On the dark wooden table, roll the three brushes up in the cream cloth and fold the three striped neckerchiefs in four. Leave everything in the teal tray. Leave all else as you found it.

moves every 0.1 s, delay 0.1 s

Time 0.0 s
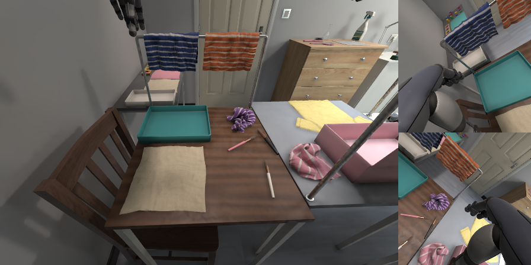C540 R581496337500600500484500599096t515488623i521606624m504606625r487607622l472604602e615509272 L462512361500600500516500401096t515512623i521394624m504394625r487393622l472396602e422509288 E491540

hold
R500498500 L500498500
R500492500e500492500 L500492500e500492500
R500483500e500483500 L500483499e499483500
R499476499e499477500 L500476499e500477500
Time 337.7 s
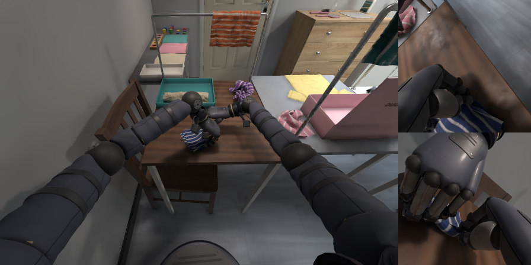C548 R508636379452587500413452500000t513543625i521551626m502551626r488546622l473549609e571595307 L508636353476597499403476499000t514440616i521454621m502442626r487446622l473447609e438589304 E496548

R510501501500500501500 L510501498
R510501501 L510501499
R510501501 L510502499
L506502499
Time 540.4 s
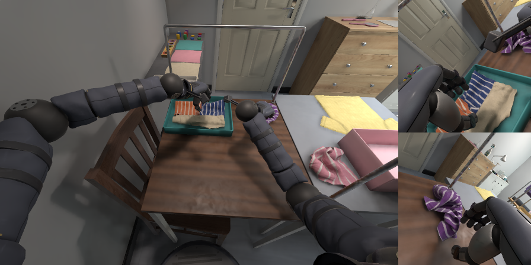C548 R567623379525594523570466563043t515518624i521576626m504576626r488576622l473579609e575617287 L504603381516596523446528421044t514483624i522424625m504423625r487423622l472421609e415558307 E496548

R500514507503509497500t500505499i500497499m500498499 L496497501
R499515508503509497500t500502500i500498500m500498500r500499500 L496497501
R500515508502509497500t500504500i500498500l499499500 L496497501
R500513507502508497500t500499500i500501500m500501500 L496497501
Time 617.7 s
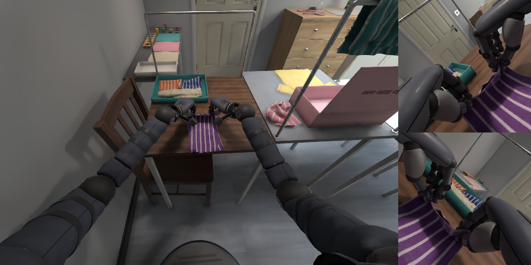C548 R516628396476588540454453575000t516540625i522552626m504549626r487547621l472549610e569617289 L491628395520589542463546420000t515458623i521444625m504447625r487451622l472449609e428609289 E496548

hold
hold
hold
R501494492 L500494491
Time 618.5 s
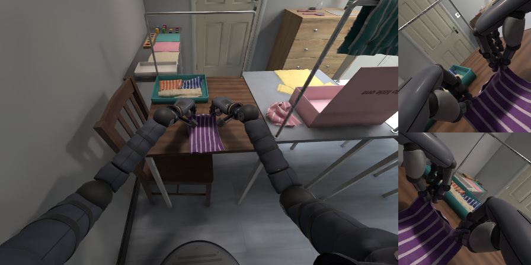C548 R516623390476588540454453575000t516540625i522552626m504549626r487547621l472549610e571619286 L492623388520588543463547420000t515458623i521444625m504447625r487451622l472449609e426611287 E496548

R503496480501500501500 L502496479501499499500
R503498479502499502500 L502498478502499499500
R502497479502499501500 L502498477
R502497479502499501500 L502498478502500499500
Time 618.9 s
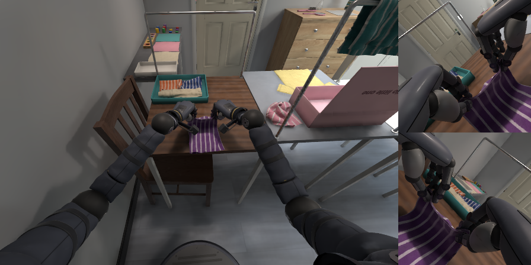C548 R518621381474587542454451574000t516540625i522552626m504549626r487547621l472549610e575622279 L493620379520587545465549421000t515458623i521444625m504447625r487451622l472449609e424615281 E496548

R502499479502499501500 L502499479503499499500
R503503480503499502500 L503502479503499499500
R503506481503499503500 L503506480503499499500
R503508482503499503500 L502508481504499498500
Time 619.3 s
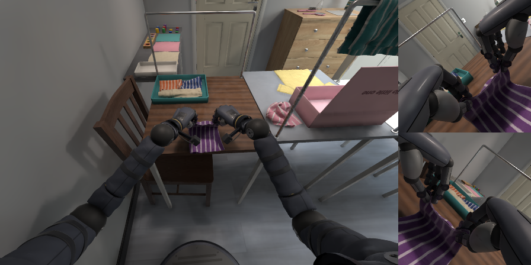C548 R518621373472585545454447572000t516540625i522552626m504549626r487547621l472549610e578626271 L494620371521585548466553422000t515458623i521444625m504447625r487451622l472449609e423620274 E496548

R503508482504499502500 L502509481504498498500
R502508482504499502500 L502509481504498498500
R502509482504499503500 L502508481505499498500
R502509485504499503500 L501509484505499499500
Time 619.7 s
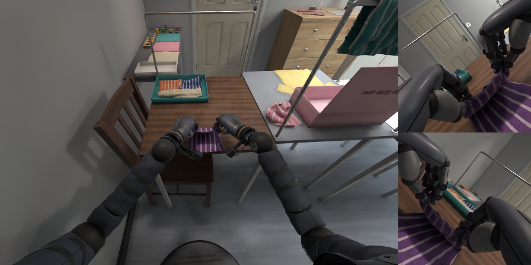C548 R519624364468581549456441568000t516540625i522552626m504549626r487547621l472549610e582628261 L495624361523581554470559425000t515458623i521444625m504447625r487451622l472449609e424626264 E496548

R502510488504499502500 L501510488504499499500
R501510490504499502500 L501509489504499498500
R501510490503499503500 L501509489504499498500
R502509490503499503500 L501510489504499498500
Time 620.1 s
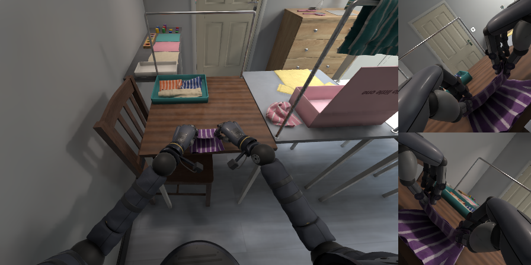C548 R520628359464576554457436563000t516540625i522552626m504549626r487547621l472549610e585629253 L495628356523577560472564429000t515458623i521444625m504447625r487451622l472449609e426631254 E496548

R502509490504500503500 L501510489504499499500
R501510491503500502500 L501510491504500499500
R501510492502500501500 L500509492503500499500
R501509493502500501500 L500510493502500499500
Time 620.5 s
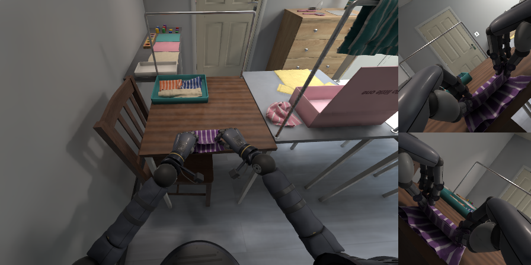C548 R521632355461573557459431560000t516540625i522552626m504549626r487547621l472549610e588629247 L495632352525572564474569432000t515458623i521444625m504447625r487451622l472449609e428633245 E496548

R500508494502500502500 L501509494502500499500
R500505496 L500505496
R500502499
L500500500
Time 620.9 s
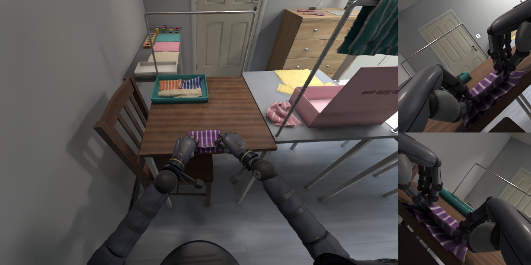C548 R521635353460571558461429559000t516540625i522552626m504549626r487547621l472549610e590628244 L495635350525571566475571434000t515458623i521444625m504447625r487451622l472449609e430634239 E496548

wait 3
Rt500515495i498491497m500497498r500501500l500501500 Lt501491497m500503499
R499499500t500509497i498496498m500500499r500504500l500504500 L500499501t501498499i500503499m500499500r500496500l500496500
Rt499498499i499507501m500507500r500508500l499508500 Lt500505501i500499500m500496500r500492500l500492500
R499499500t500500499i499503499m500505500l500506500 L501499500t500508501i500497500m500494500r500490500
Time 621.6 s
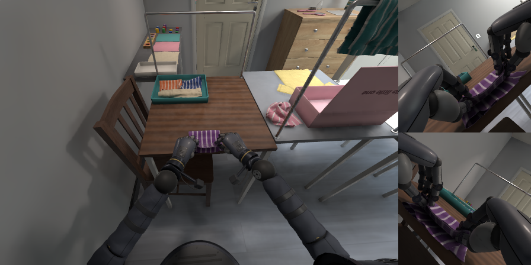C548 R521635353460571558460429559000t515539625i522551626m504550625r487548621l472550610e590628244 L496635350525571566475571434000t515458623i521444625m504447625r487450622l472448609e430634239 E496548

R499499500t500494499i500509499m500511500r500508500l499509500 Lt500510501i500494500m500493500r500491500l500492500
R499498499t500498499i500505498m500503500r500504500l501504500 L501498499t500506501i500496500
R499498496499500499500t500492500i500509500m500507500r500509500l500508500 L500498497499500501500t500505500i500496500m500495500r500495500l500494500
R500498493498500498500t500496500i500505500m500503500r500506500 L500498493497500501500t500504500i500496500m500496500r500496500l500495500
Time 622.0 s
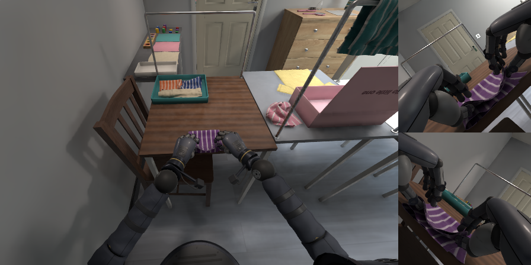C548 R520635353460571558460429559006t515536624i521556625m504558625r487556621l472559609e589629244 L496634350525571566475571434011t515466624i521440625m504441625r487440622l473439609e430634240 E496548

R501498491497500498500t500493500i500506500m500506500r500507500l500507500 L499498492497500501500t500504500i500496500m500496500r500496500l500495500
R501498491496500498500t500496500i500503500 L499498492496500501500t500504500i500496500m500496500r500496500l500496500
R501499494494500496500t500494500i500506500m500506500r500506500l500506500e491504497 L499499495494500503500t500504500i500496500m500496500r500496500l500496500e489496510
R502500498492501494500 L499499498491501504500t500504500i500496500m500496500r500496500l500496500e487494518
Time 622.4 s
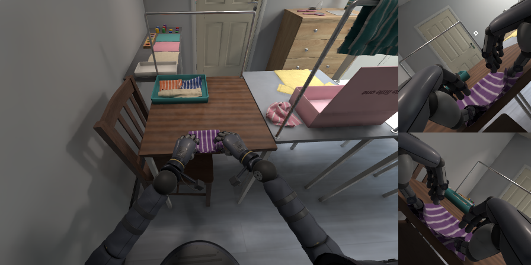C548 R521634350462574555458433562020t515529624i521564625m504564625r487565621l472567610e588629241 L496634347524574563474567431021t515471624i521435625m504435625r487434622l473433609e428634240 E496548

R503500500490502493500t500494500i500506500m500506500r500506500l500506500 L498500500489501504500t500505500i500495500m500496500r500496500l500495500
R504499499489502493500 L498500500489501504500m500496500r500496500
R504499499490502493500t500494500i500506500m500506500r500506500l500506500 L498499499490501504500t500505500i500495500m500495500r500495500l500495500
R504500499491501494500 L498500499491501504500i500497500
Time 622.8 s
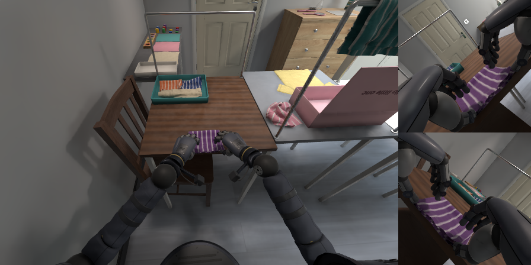C548 R522634348471585545454447571032t515523624i521570625m504570625r487571621l473573610e583631243 L495634346520584551470555422032t515476624i521430625m504430625r487429622l473427609e424632247 E496548

R502499499494501496500 L499500499494500502500
L500500500
hold
hold
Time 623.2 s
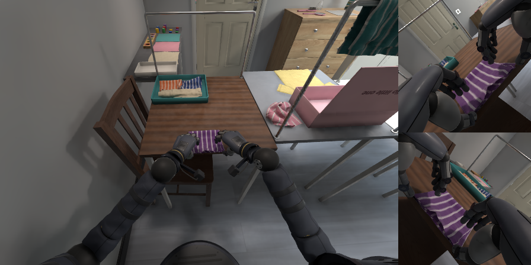C548 R523634348477590537452456576040t514519624i521575625m504574625r487575621l472577610e582631247 L494634345517589543467546418038t514480624i521427625m504426625r487426622l473424609e424631251 E496548

hold
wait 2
L499500501
hold
hold
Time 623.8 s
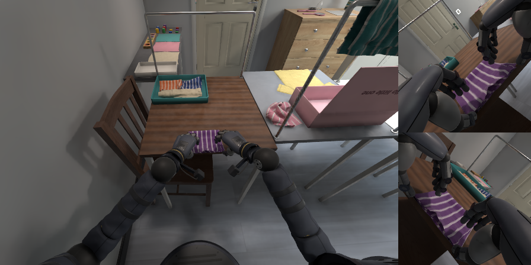C548 R523634348477590538452456576041t514519624i521575625m504575625r487575621l472577610e582631247 L494634346517588543468547418038t514480624i521427625m504426625r487426622l473424609e423631252 E496548

hold
R500503500498500499500t501495500i500505500m500505500r500505500l500505500 L500502500498500501500t501505500i500495500m500496500r500496500l500496500
R501505500497501499500i500504500r500504500l500504500 L499504500496500502500i500496500
R502505500497501498500t500491500i500508500m500508500r500508500l500506500 L498506500496500502500t500508500i500492500m500492500r500492500l500494500
R502506500497501498500t500496500i500503500m500503500r500503500l500503500 L498506501497500501500t500503500i500497500m500497500r500497500l500497500
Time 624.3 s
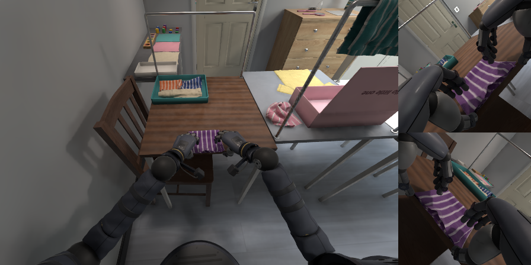C548 R523635348478591536452458577047t515516624i521578625m504578625r487579621l472581610e582631248 L494635346516590541467544416045t515483624i521423625m504423625r487423622l473421609e423630253 E496548

R501507501500501500500t500495500i500505500m500505500r500505500l500504500 L499507502499500500500t500505500i500495500m500495500r500495500l500496500
R501508502502500501500l500503500 L499508502502500499500l500496500
R501509503504500502500t500497500i500503500m500503500r500504500l500504500 L499510502504500498500t500504500i500497500m500497500r500497500
R500509503504500502500t500500501i500500501m500499500r500500501l500500499 L499509503504500498500t500500501i499500500m500500501r501500500l499500500
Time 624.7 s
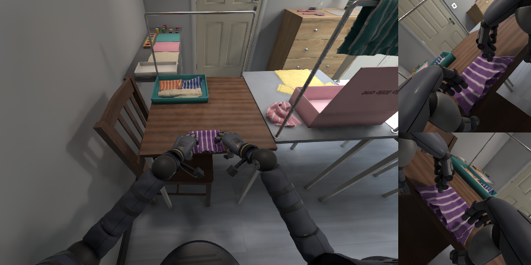C548 R524639348479591535453459578059t515510624i521584625m504584625r487584621l472586610e582631247 L493638346516590540467543416056t515488624i521418625m504418625r487417622l473415609e423630253 E496548

R499507502t500501500m500499500r500499500l500500499 L500507503t500499500i500501500m500501500r500501500l500501500
R499505502t500503500i500497500m500497500r500496500l500498500 L501505502t500497500i500503500m500503500r500503500l500503500
R499503502t500505500m500499500l500498500 L501503502t500495500i500502500m500501500
R499502502t500503500m500497500r500497500l500495500 L501502502t500497500i500503500m500503500r500503500l500503500
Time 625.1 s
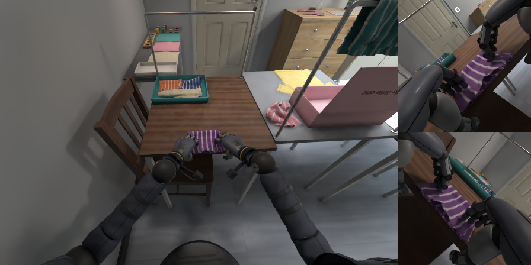C548 R524642349477590538453456577058t515511624i521583626m504583625r487584622l472587609e582631245 L493641347518589543468546417055t515488624i521418625m504418625r487418622l473416609e423631250 E496548

R499503502499500500500t500502500i500499500m500499500r500494500l500493500 L501502502500500501500t500497500m500501500l500502500
R499503502t500506500i500496500m500497500 L501503502t500492499i500505500m500503500r500506500l500506500
Rt500502500i500499500m500499500l500497500 Lt500498500i500501500m500501500
Rt500506499i500496500m500498500r500497500l500498500 Lt500501500m500501500r500500499l500499500
